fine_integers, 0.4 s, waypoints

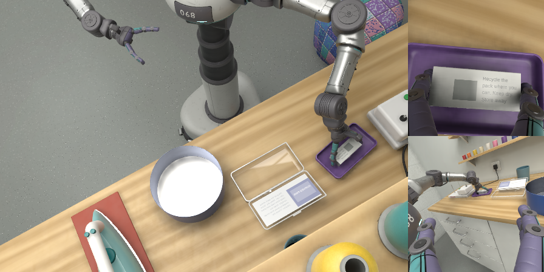R 250 -90 1063, 17 98 -7, 95 -18 -25, 83, tips 0 -50 96, 8 49 97, -8 49 97. L 354 493 879, 29 44 -85, 84 -54 0, 83, tips 0 53 95, 8 -47 97, -8 -53 95. Camera 797 341 1927, -34 -21 -91, -28 95 -12
25027,-8954,106300,-14839,-9615,-11175,8320,0,-4983,9610,760,4899,9687,-760,4899,9687,35393,49317,87897,-24523,-13296,-6996,8320,0,5264,9474,760,-4697,9676,-760,-5349,9471

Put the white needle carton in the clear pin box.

25031,-8963,106301,-14838,-9617,-11178,8320,0,-4982,9610,760,4898,9687,-760,4898,9687,35378,49299,88310,-24524,-13294,-6999,7043,0,3864,9974,760,-3847,9898,-760,-4314,9860
